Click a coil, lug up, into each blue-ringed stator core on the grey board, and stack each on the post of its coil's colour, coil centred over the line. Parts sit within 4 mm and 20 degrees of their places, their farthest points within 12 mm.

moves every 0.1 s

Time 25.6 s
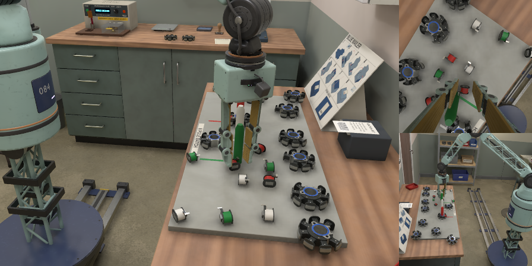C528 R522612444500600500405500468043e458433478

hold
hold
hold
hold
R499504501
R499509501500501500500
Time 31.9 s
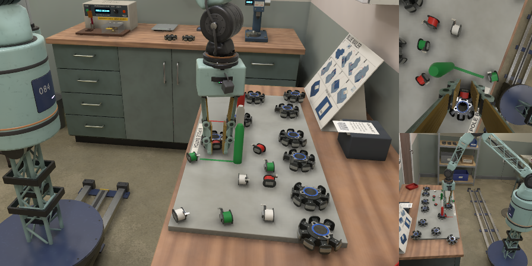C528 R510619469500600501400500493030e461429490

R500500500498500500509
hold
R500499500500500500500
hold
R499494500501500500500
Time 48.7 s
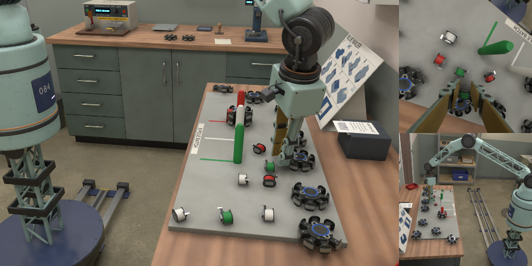C528 R552616453500598520478480596030e471457476

R501501497
R501501497497500499500
R501501499494500498500
R501501501491500498500
R501501501490500499500
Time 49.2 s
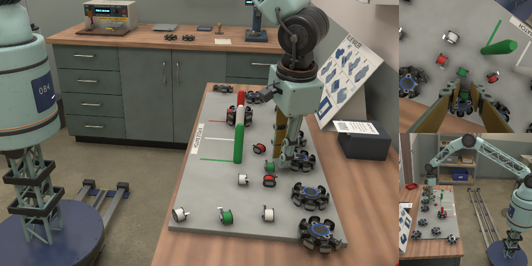C528 R552617452502599514478487597030e471454478

R500502501490500500500
R500504502491500500500
R500505501493500501500
R500504501496500503500
R501504500498500503500
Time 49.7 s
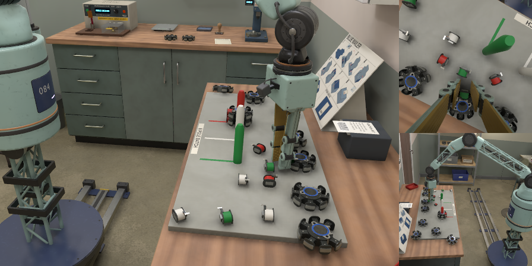C528 R552618452501600500478500598030e473452485

R500503500500500502510
R500501500500500501509
R500499500500500500500
R500494501500501499500
R500488500500502499500
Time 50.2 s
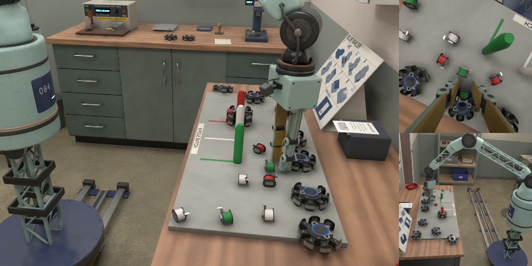C528 R552618452499600500479500598039e473453486

R501484500
R501485500500501500460
R504491501
R509498502
R512503503
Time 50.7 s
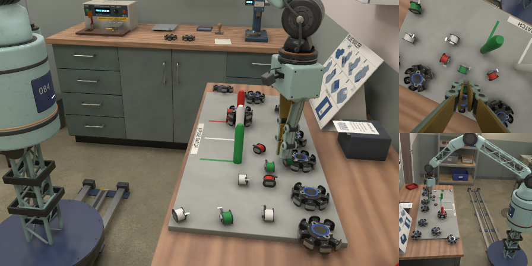C528 R554612453500600500480500598002e472450487

R511502503
R507504501
R503507501
R501510501
R502511502
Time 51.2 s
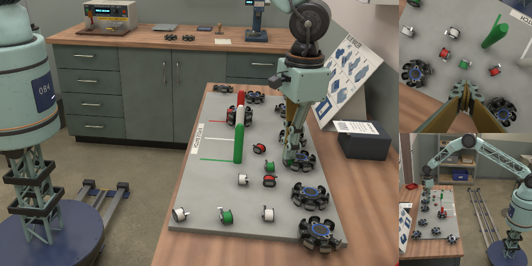C528 R557615453500600500480500598000e475454487

R503514503
R503518503
R504518503
R503517502
R501508501
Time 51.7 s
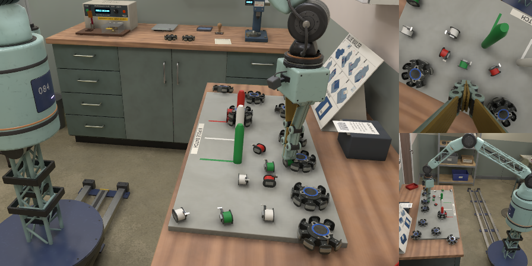C528 R557615453500600500480500598000e475454487

R500498499
R501493500
R504490501500500500540
R510493502500500500540
R516498503500500500540
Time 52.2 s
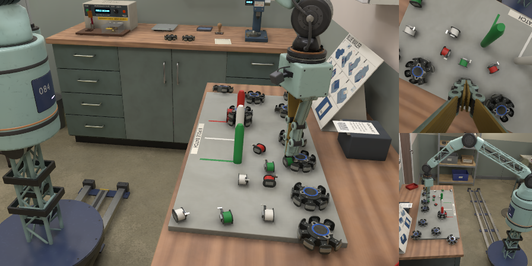C528 R560612454500600500480500598005e474453488

R518501504500500500540
R516501504500500500540
R510500502500500499540
R504500500500500499540
R500500499500500499537
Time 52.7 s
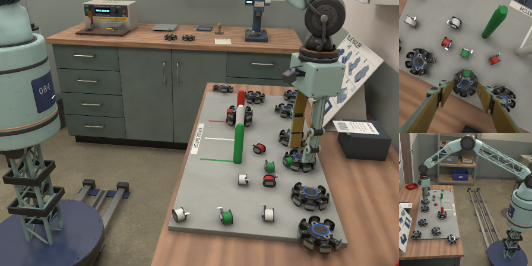C528 R566612455500600500480500598076e477458489

hold
hold
R500500500
R500503500
R500506501
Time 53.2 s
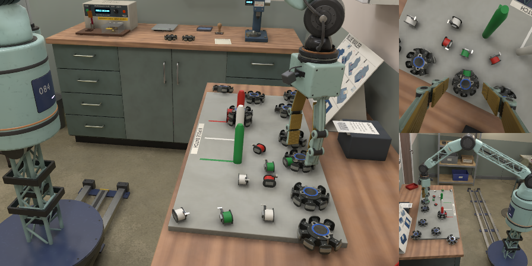C528 R566612455500600500480500598099e477458489

R500512501
R500517500
R500517499
R500511500
R500504500500500500460
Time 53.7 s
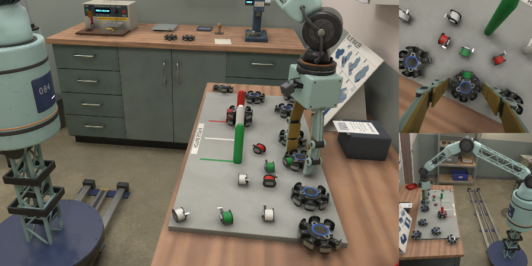C528 R566619455500600500480500598099e479462489

R500502500500500500460
R500501500500500500460
R500500500500500500460
R500500500500500500490
R500500500500500500490
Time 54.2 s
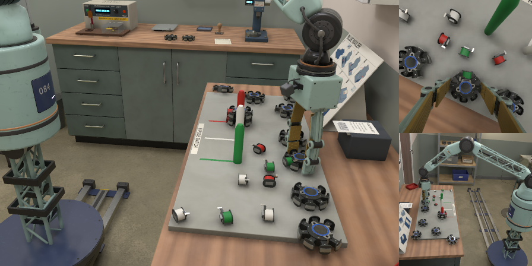C528 R566620455500600500480500598086e479463489

R500497500500500499490
R500491500
R499479500
R498466499
R492456497500501501500
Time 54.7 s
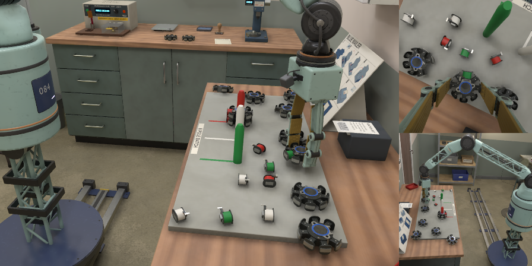C528 R566612455501600500480500598086e476456489

R483452494500504501500
R470453492501507501500
R457457492501509501500
R447466495501511502500
R441478501501513502500
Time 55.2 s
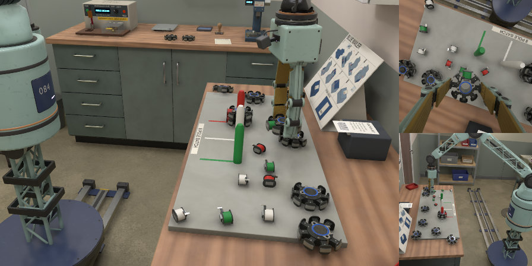C528 R548589452502600499494501600086e461431489

R444490508501513503500
R450498513501511503500
R463503513500508503500
R476506510501505503500
R487505506501503503500
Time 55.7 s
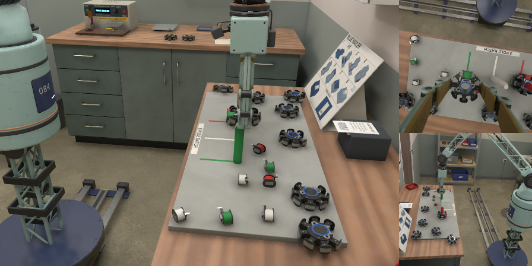C528 R525588457502600499512500599086e451416491

R495503503
R499501501
hold
hold
hold
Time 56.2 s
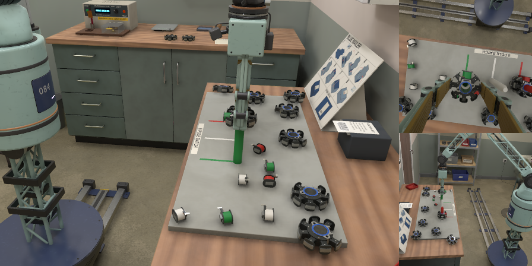C528 R523589458500600500513500599086e451417491

R500504500
R501510500
R501520500500501500500
R500528500
R500535500
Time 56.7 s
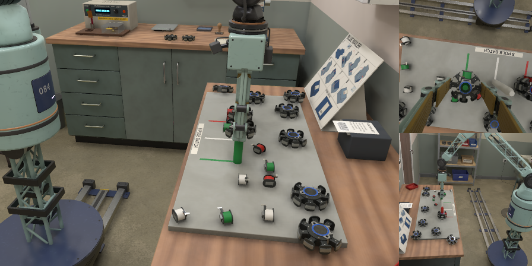C528 R524599458499600500514500599086e455422489

R500537500
R500537500
R500535500
R500528500
R499521500
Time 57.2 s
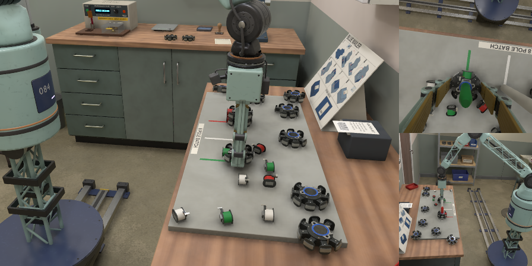C528 R524617458499600500514500599086e463435485

R499512500
R500507500500500499510
R500503500500500500509
hold
hold
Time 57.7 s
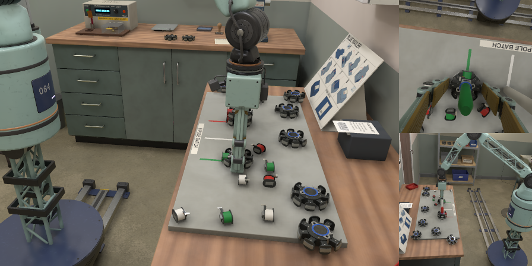C528 R524620458500600500514500599095e464437485

R500498500
R500493501
R500487501
R499474500
R500463499500500500460
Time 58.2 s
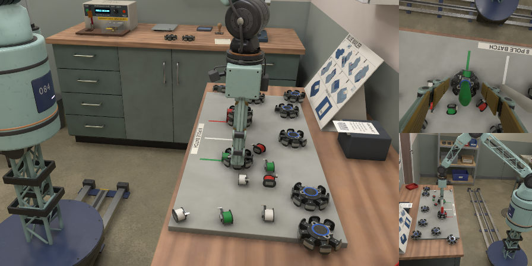C528 R524612458500600500514500599092e462433486

R500455500500500500460
R500454500500500501460
R501458496500499501470
R502463490
R504474478501497501500
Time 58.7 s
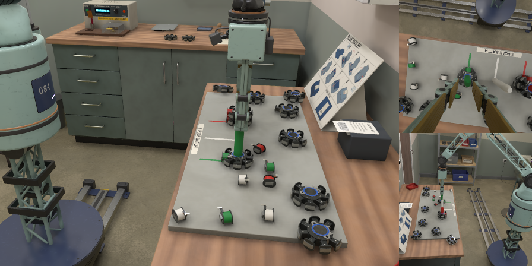C528 R524590455501600499512501599042e452419490

R505486466501495501500
R505499453501493501500
R503506443500492500500
R500515438500491499500
R495523438499491499500
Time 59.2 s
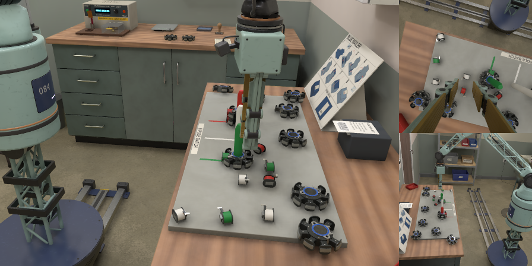C528 R525591427500600502498498600042e451426475

R491532441498492499500
R488537445498492499500
R486537450498493499500
R486534457498494499500
R489525470498495499500
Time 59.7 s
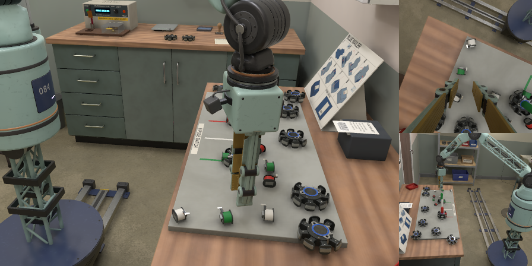C528 R519609401500600502485498599042e450444455

R493515482
R496507492
hold
hold
hold
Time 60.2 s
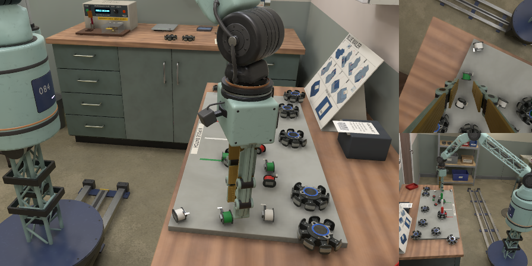C528 R517612398500600500484500599042e450446452

R500504501
R500509501
R500515501
R500518501
R500515500
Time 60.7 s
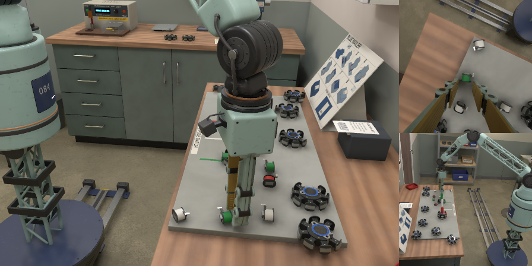C528 R517618399500600500484500599042e451450451

R501509500500500500460
R500502500500500500460
R500500500499500500460
R500500500499500500461
hold
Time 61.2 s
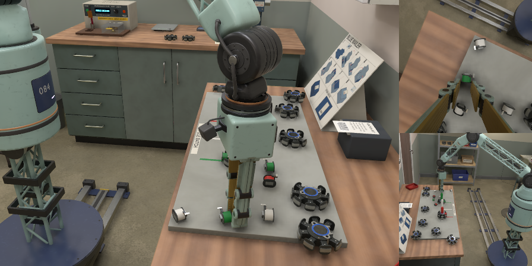C528 R517619399500600500484500599031e452451451

hold
R500499500
R501494501500499499500
R504487502500497499500
R512475508500492500500
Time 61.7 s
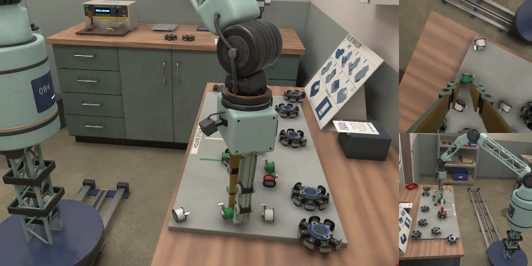C528 R518615399501600499480501598030e451449452

R521469515500486500500
R533472525499478499500
R543481531498472498500
R550492535497467498500
R552498537497465498500
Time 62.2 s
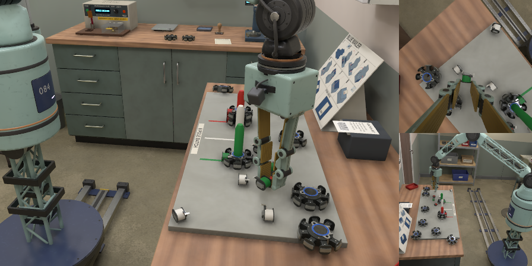C528 R539605414503600497436504577030e458445464

R552501536496465498500
R550503535496466497500
R544509531497469497500
R536515525497474497500
R526516517498482498500
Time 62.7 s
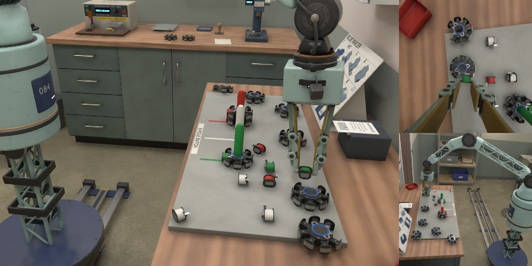C528 R562609430507600494405508531030e470454477

R516513510499490498500
R507507504500495498500
hold
hold
hold
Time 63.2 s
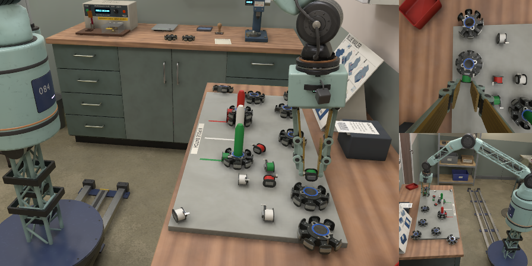C528 R565612432509599494404510525030e472457478

R501505497499502496500
R501508494498504493500
R500508494498503492500
R499505495499501494500
R498503497
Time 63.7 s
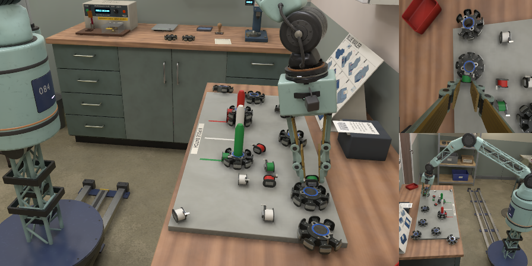C528 R565615430519598491406520528030e470455477

R498503499
R498503500
R497502500500500501500
R498501500501500503500
R499501499501500506500
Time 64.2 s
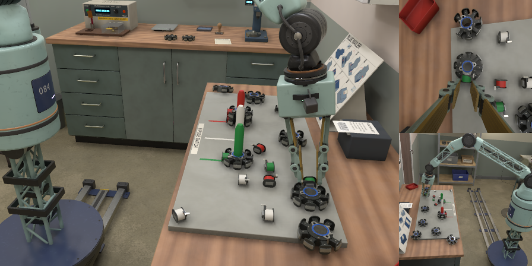C528 R564616430516598492406517528030e470455477

R500502499502500508500
R501503499502500509500
R501504499503500509500
R501505500503500507500
R500506500504500504500
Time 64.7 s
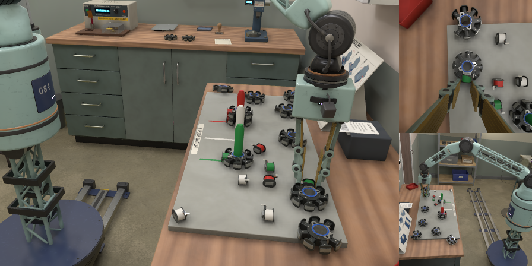C528 R565618429501600497404501528030e475467475

R501505500503500501500
R501504499503500500500
R500502500502500499510
R500500500501500499509
R500498500
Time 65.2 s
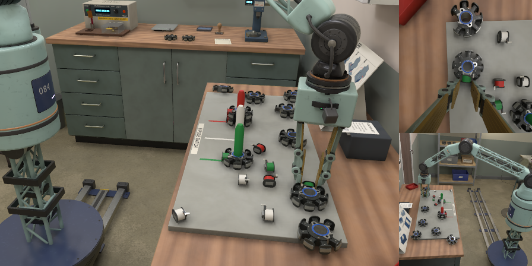C528 R565619429501600501404500528039e475471473

R500495500499498500500
R499489500499497501500
R499484500
R500485499500499500460
R499492495
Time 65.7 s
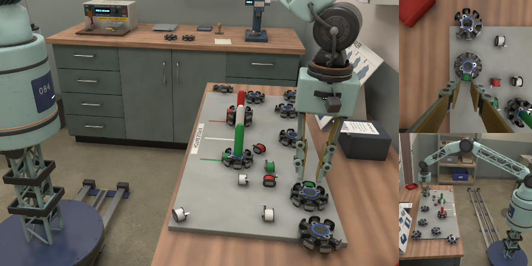C528 R564613429500600500403500525024e474467474

R498498491
R497502489
R497502490
R498504494
R499508497
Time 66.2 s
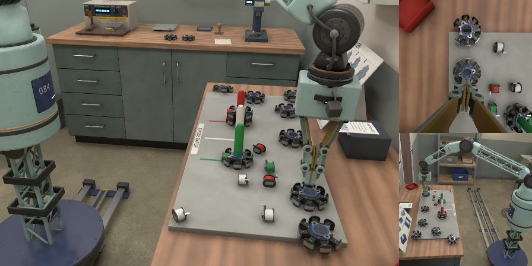C528 R563614424500600501403500525000e473468471

R499511497
R498511495
R497515494
R496519493
R496520493
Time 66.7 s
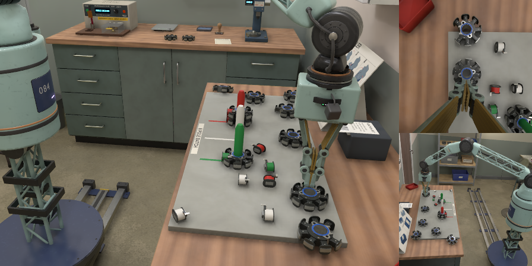C528 R563615424500600500403500525000e474470471

R497518494
R499509498
R501498501
R501493500
R500490496500500500540
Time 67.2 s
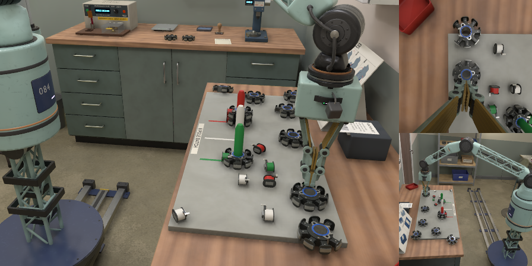C528 R563613423500600500403500526000e473469471

R498493490500500500540
R496499485500500500540
R495501483500500500540
R496501484500500500540
R498500490500500500540
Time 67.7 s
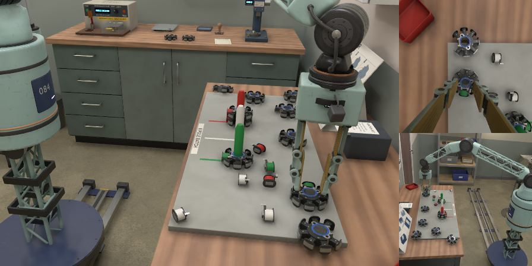C528 R561612416500600501403500525053e472470467

R499499496499500500540
R500499500499500500538
R500500501
hold
hold
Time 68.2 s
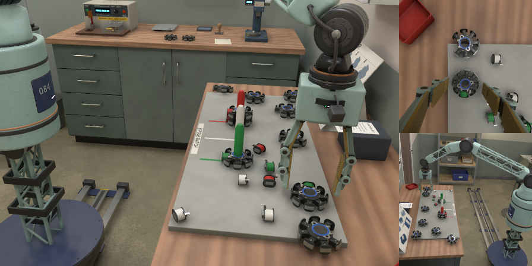C528 R561612416500600500403500525099e471470467

R500503500
R501507500500499500500
R501513500
R500517500
R500516500
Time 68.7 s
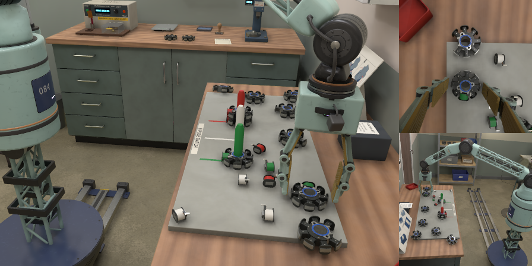C528 R561618416500600500403499524098e472473466

R500511500500500500460
R500504500500500499460
R500501500500500499460
R500500500500500500490
R500500500500500500490
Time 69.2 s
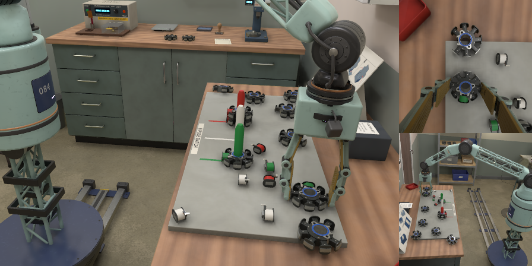C528 R561620416500600500403500524086e473475466

R500500500500500500490
hold
R500495500
R500489500
R498475503500496500500
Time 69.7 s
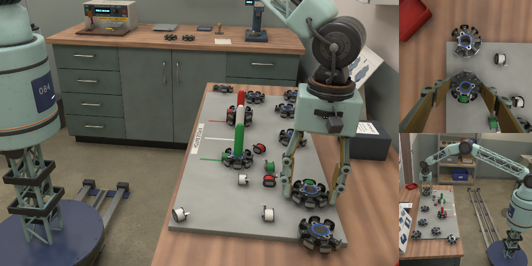C528 R561617416500600500403500524086e472474466

R494462507500492500500
R487452514500484500500
R479449522500474501500
R473454530501466502500
R468460536501460502500
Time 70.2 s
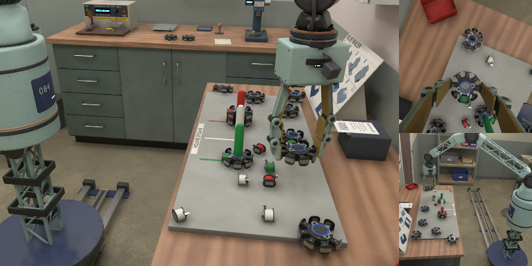C528 R551593427502600499402502480086e464446473

R466472538501457502500
R465483539501456503500
R465493538501455503500
R465498538501455503500
R467500536501458503500
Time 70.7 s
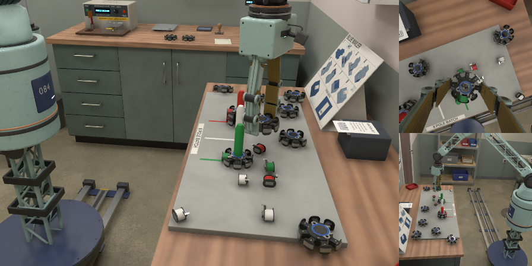C528 R533587447502600499449500414086e454423485

R470502533501463503500
R476504527501470503500
R484505518502480502500
R492505509502489502500
R497503502501495501500
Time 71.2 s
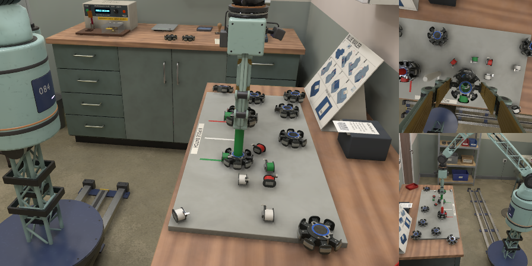C528 R524589458500600500487500401086e451417491

R500501500
hold
hold
hold
R499504500
R499511500
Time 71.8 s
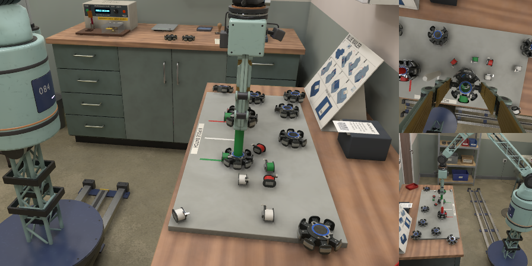C528 R524589458500600500487500401086e452417491

R500522500
R500530500
R500537500
R500537500
R500531500
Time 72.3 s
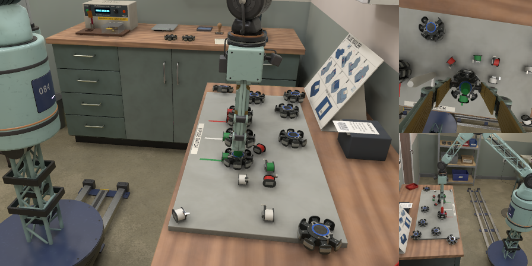C528 R524606458500600500487500401086e459427487

R499524500
R499514500
R499509501500500500510
R500503501500500500509
hold
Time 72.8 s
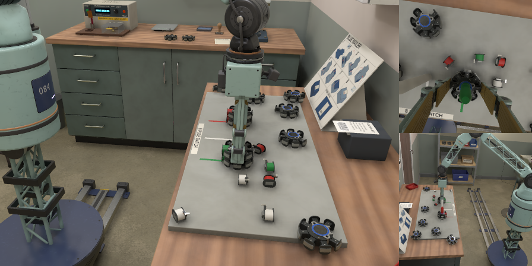C528 R523613458500600500487500401087e462432486

R500501500
R500499500
R500493500
R500484500
R500471500
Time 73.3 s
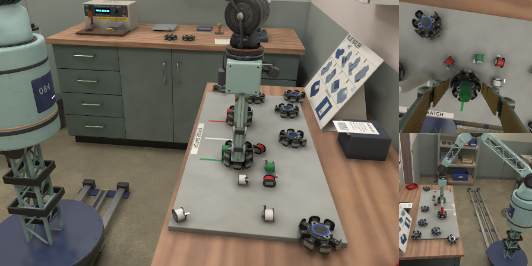C528 R524610458500600500487500401095e460430487

R500460500500500501460
R504454501500499501460
R509456502501499501460
R517469502501499501460
R525483501500498501462
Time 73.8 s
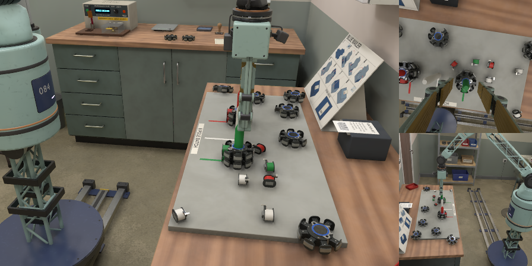C528 R527589458500600500489500401067e453419491

R530501498500497500500
R533515494500497500500
R532528488500497500500
R530539484500497499500
R524543481
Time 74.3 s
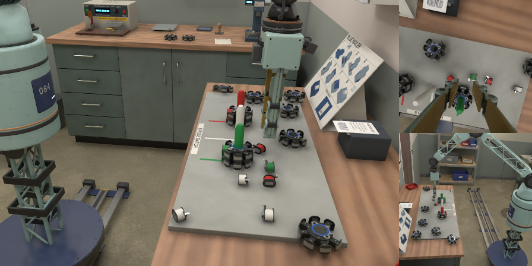C528 R543598454498600500494500400043e464434488

R519540480500498498500
R513531485
R508520490499499498500
R503508495
R501503498
